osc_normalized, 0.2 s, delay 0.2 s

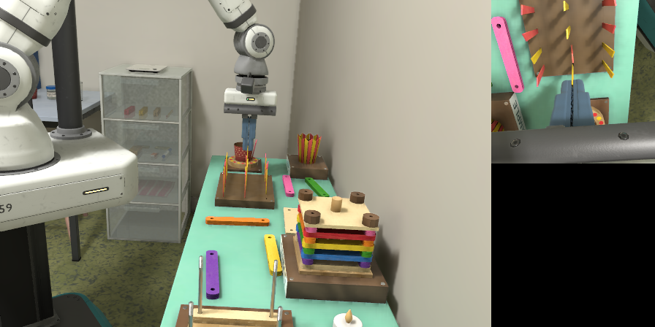R 199 449 774, 0 0 -100, -63 -78 0, 0. Camera 932 -148 1040, -74 60 -31, 61 79 5

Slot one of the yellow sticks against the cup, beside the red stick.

[-0.154, 0.259, -0.010, -0.065, 0.030, 0.095, 0.99]
